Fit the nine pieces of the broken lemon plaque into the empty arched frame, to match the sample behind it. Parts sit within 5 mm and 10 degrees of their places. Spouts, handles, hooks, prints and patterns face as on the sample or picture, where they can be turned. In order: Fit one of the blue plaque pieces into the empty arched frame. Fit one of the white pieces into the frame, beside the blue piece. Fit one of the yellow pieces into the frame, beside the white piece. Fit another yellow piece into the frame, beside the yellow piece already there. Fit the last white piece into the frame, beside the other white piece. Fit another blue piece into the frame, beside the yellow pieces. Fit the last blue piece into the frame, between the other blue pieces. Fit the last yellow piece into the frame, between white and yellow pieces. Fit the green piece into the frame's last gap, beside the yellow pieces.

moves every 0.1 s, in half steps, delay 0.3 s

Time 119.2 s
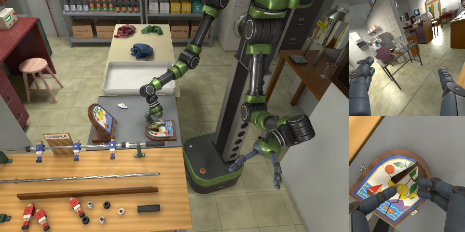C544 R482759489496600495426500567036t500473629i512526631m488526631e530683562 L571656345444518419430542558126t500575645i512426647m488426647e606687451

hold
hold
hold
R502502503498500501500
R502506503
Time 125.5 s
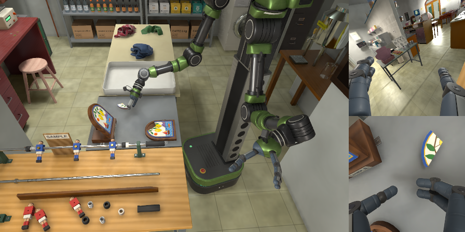C544 R436758529470594485528524593033t500474629i512525630m488525631e537691585 L571656345444518419430542558126t500575645i512426647m488426647e606687451

R443530554511554457500
R456530542509542469500
R472524530506528481500
R488516518
hold
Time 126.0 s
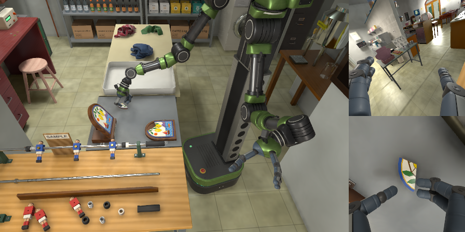C544 R424764541497600499565503576033t500474629i512525630m488525631e515680580 L571656345444518419430542558126t500575645i512426647m488426647e606687451

hold
R501498502
hold
hold
R501504502
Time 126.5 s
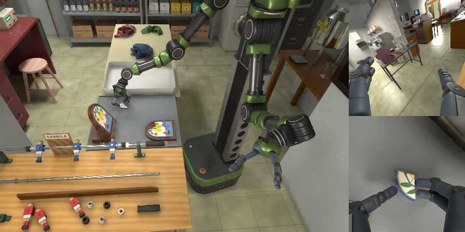C544 R422766543500600500570500571033t500474629i512525630m488525631e511677579 L571656345444518419430542558126t500575645i512426647m488426647e607687451

R501508502
R501512502
R501510502
hold
hold
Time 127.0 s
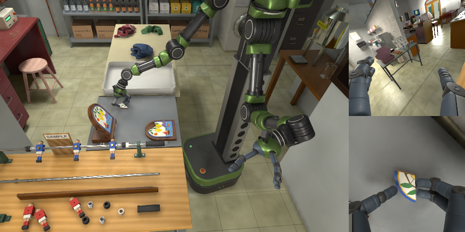C544 R422767543500600500570500571033t500474629i512525630m488525631e510677579 L571656345444518419430542558126t500575645i512426647m488426647e607687451

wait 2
Rt500505500i500495500m500495500
hold
Rt500505500i500495500m500495500
Rt500501499i500499499m500499499
Rt500503498i500498498m500498498
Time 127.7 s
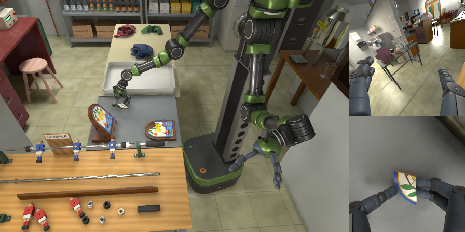C544 R422768543500600500570500571029t500477629i512523631m488523631e509676579 L571656345444518419430542558126t500575645i512426647m488426647e607687451

Rt500505497i500496498m500496498
R501500502t500506497
Ri500495498m500495498
hold
hold
R503492500
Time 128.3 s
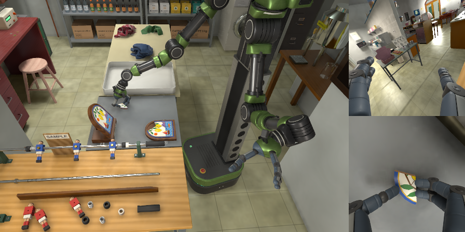C544 R422768543500600500570500571027t500478629i512522631m488522631e509676579 L571656345444518419430542558126t500575645i512426647m488426647e607687451

R506478498
R514466492498490504500
R525458484495470514500
R535460477493450525500
R540468473492436530500
R539476472495430534500
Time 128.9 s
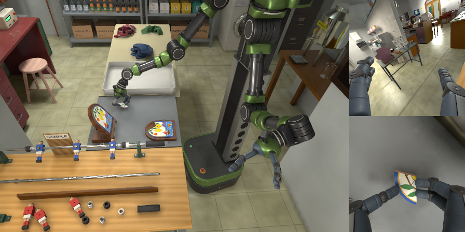C544 R424764541498600499566502575027t500478629i512522631m488522631e514680580 L571656345444518419430542558126t500575645i512426647m488426647e607687451

R537482473497426534500
R534486473500424534500
R536490474505422534500
R537490473507420534500
R539490472510420535500
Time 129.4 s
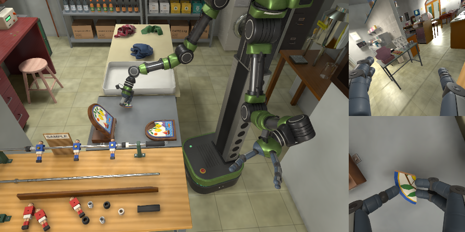C544 R431759535478597491521514597027t500478629i512522631m488522631e527688584 L571656345444518419430542558126t500575645i512426647m488426647e607687451

R539492472513420535500
R538492470516422535500
R538494470517422534500
R538494470520422535500
R538496470523422532500
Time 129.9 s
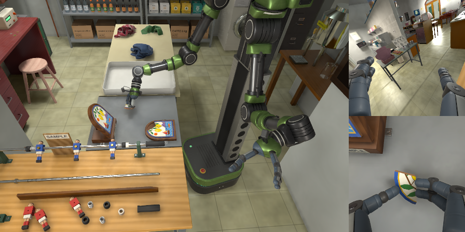C544 R438758529462590481463504593027t500478629i512522631m488522631e533690585 L571656345444518419430542558126t500575645i512426647m488426647e607687451

R538496470526422533500
R539496472528424532500
R539496472531424532500
R539496472534424530500
R538496470536424529500
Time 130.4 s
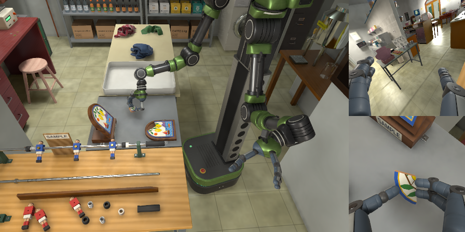C544 R446757522454584472422476557027t500478629i512522631m488522631e535691583 L571656345444518419430542558126t500575645i512426647m488426647e606687451

R538496470536424526500
R537496469538424525500
R535498470538424522500
R535498470540424521500
R535498470540424518500
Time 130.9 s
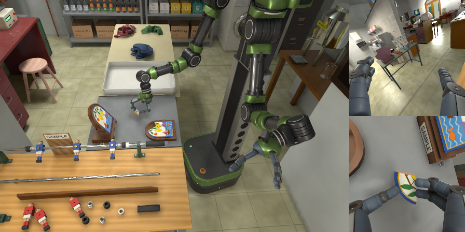C544 R453756515454582467413451501027t500478629i512522631m488522631e537691579 L571656345444518419430542558126t500575645i512426647m488426647e606687451

R535498470542424517500
R534498473541424515500
R534498473541424512500
R533498471541422510500
R532500472540422508500
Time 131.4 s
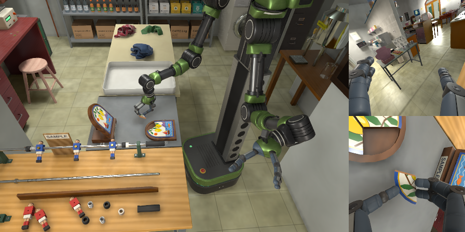C544 R461756509461586467436449443027t500478629i512522631m488522631e537689573 L571656345444518419430542558126t500575645i512426647m488426647e606687451

R532500472540422503500
R530502473538422502500
R530502473538422497500
R528502474536420496500
R528502474535420494500
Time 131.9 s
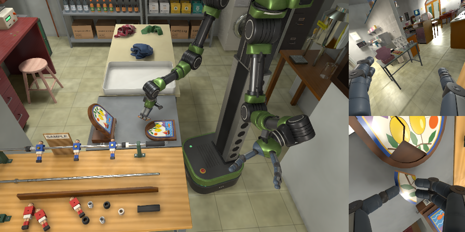C544 R467757503473593474482469407027t500478629i512522631m488522631e536686564 L571656345444518419430542558126t500575645i512426647m488426647e606687451

R527504476533420491500
R527506476533420488500
R525508477531422485500
R522510479527432486500
R517514485519450486500
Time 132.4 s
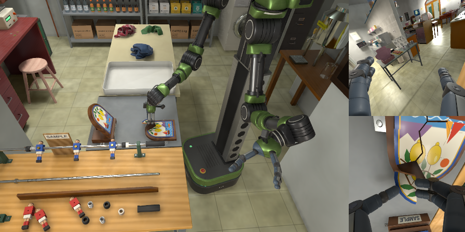C544 R473758497490599488536492407027t500478629i512522631m488522631e536682556 L571656345444518419430542558126t500575645i512426647m488426647e606687451

R511512492511470492500
hold
R504502502502494499500
hold
hold
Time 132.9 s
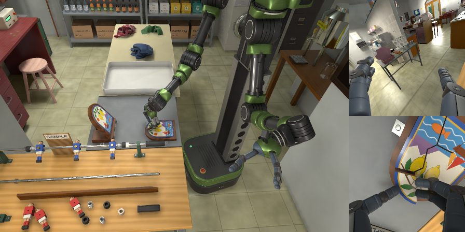C544 R477761494500600500565500424027t500478629i512522631m488522631e534678550 L571656345444518419430542558126t500575645i512426647m488426647e606687451

hold
R502502503
R501508504500498500500
R501512504
R501514504
R502514503
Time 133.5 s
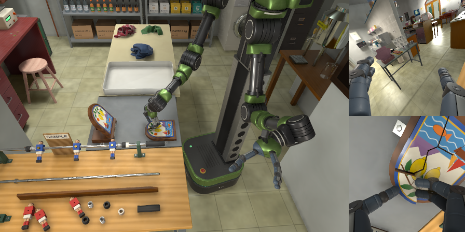C544 R477761494500600500566500425027t500478629i512522631m488522631e534678549 L571656345444518419430542558126t500575645i512426647m488426647e606687451

R501510502
R501506502
Rt500505499
hold
hold
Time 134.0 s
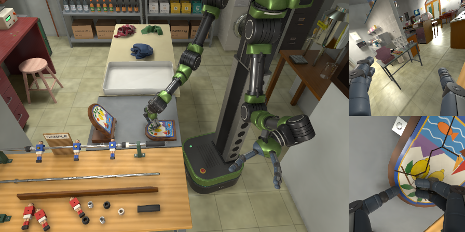C544 R477764494500600500567500426027t500478629i512522631m488522631e533677548 L571656345444518419430542558126t500575645i512426647m488426647e606687451

hold
Rt500503499i500497499m500497499
Rt500500499i500500501m500501500
Rt500498500i500502500m500502500
Ri500503500m500503500
Rt500497500i500502500m500502500
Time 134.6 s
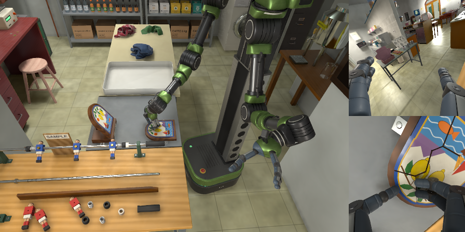C544 R477765494500600500567500425027t500477630i512522630m488521630e533677548 L571656345444518419430542558126t500575645i512426647m488426647e606687451

hold
R502492503t500499500
R502478503
R502462503
R501448502
R500452503
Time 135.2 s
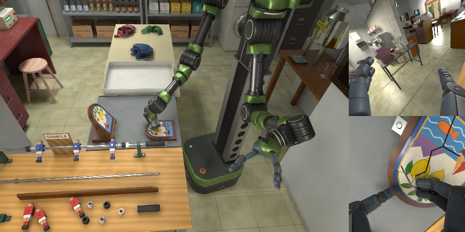C544 R477764494500600500567500425032t500474630i512524631m488524631e534677549 L571656345444518419430542558126t500575645i512426647m488426647e606687451

R500468503
R500484503
hold
hold
hold
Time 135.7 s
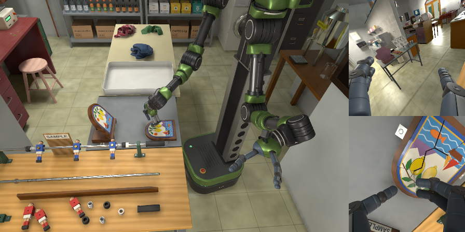C544 R477756494500600500567500426032t500474630i512524631m488524631e535679551 L571656345444518419430542558126t500575645i512426647m488426647e606687451

R502480516495500504500t500492501i500509501m500509501
R500460534489500508500t500484512i500517512m500517512
R500440564482500516500t500481515i500520515m500520515
R498428590475500523500t500475512i500522512m500522512
R500424613467500529500t500473505i500524505m500524505
R499424629463500534500t500475502i500524502m500524502
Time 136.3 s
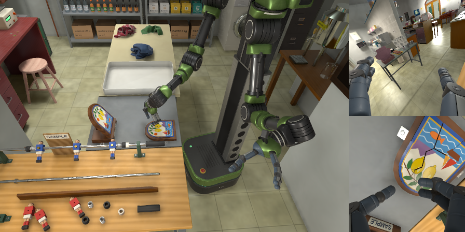C544 R476752497498600497567499426056t500463637i512536638m488536638e539685559 L571656345444518419430542558126t500575645i512426647m488426647e606687451

R500434633461500535500t500485501i500516501m500516501
R498446627461500535500t500491500i500511500m500511500
R499460604468500531500t500496499
R499472580476500522500
R500484547485500513500
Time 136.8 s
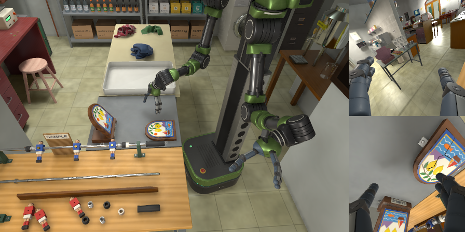C544 R475738520477594473567495426125t500428646i512570647m488570647e559696589 L571656345444518419430542558126t500575645i512426647m488426647e606687451

R500492524
R500498510
hold
hold
hold
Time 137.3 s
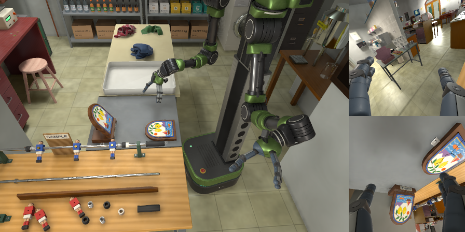C544 R475733532466585460568493427126t500425645i512574647m488574647e568696599 L571656345444518419430542558126t500575645i512426647m488426647e606687451

hold
hold
hold
hold
hold
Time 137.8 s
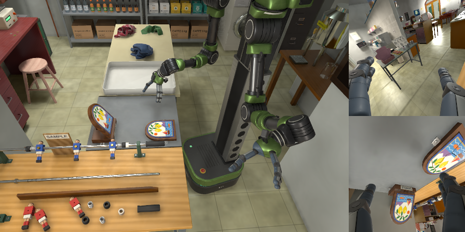C544 R474733532466585460568493427126t500425645i512574647m488574647e568696599 L571656345444518419430542558126t500575645i512426647m488426647e606687451

hold
hold
hold
hold
hold
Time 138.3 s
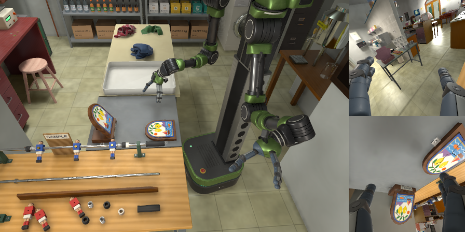C544 R474733532466585460568493427126t500425645i512574647m488574647e568696599 L571656345444518419430542558126t500575645i512426647m488426647e606687451

done
